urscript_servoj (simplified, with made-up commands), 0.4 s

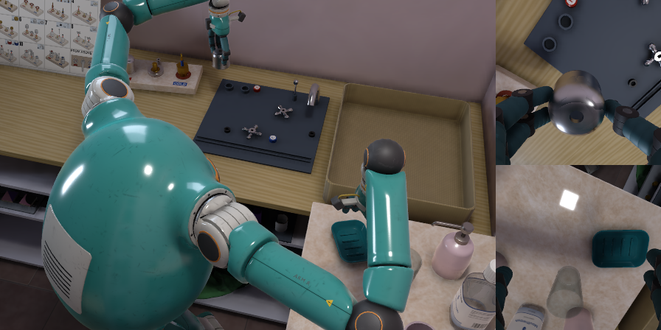R joints 10 94 42 127 -67 111 166, 303 -382 254, 0 1 -100, 50 87 1, 126, tips 0 -75 146, 12 74 147, -12 74 147. L joints 89 80 -52 88 -85 101 -79, 528 376 203, 0 -1 -100, -33 -94 1, 47, tips 0 32 145, 12 -32 147, -12 -32 146. Torso joints 424. Base. Camera -335 -725 1187, 46 51 -73, 75 -66 1
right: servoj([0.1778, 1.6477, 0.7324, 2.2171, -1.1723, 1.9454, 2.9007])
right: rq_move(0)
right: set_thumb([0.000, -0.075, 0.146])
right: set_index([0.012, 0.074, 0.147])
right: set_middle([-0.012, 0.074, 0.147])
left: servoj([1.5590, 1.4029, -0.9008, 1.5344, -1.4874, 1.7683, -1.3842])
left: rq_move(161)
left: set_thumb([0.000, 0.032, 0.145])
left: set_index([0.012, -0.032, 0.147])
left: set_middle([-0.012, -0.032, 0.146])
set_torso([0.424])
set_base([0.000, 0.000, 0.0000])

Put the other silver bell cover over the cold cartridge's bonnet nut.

left: servoj([1.4593, 1.5539, -0.8767, 1.3848, -1.4735, 1.7327, -1.7336])
left: rq_move(191)
left: set_thumb([0.000, 0.015, 0.141])
left: set_index([0.012, -0.019, 0.144])
left: set_middle([-0.012, -0.019, 0.144])
set_base([0.000, 0.000, -0.0001])
